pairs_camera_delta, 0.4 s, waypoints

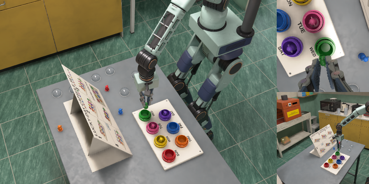R 37 45 1565, 1 62 79, -95 24 -18, 14. Base. Camera 2160, 0 -62 -78

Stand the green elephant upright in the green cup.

position x=-4 y=+18 z=-4 rotation rx=-0.4 ry=-5.1 rz=-6.4 grip=-6 | base forward=+0 left=+0 turn_left=+0.0
